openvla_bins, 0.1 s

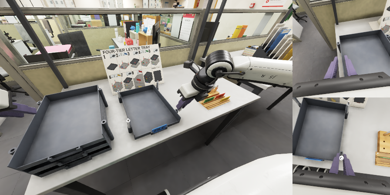R 174 43 502, -12 53 84, 92 -25 29, 14. L -452 56 375, -22 26 94, 92 -25 29, 28. Base. Head -21 41. Camera 457, 0 -75 -66

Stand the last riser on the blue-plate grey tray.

126 126 132 128 128 128 1 128 133 133 128 128 128 55 128 128 128 128 128
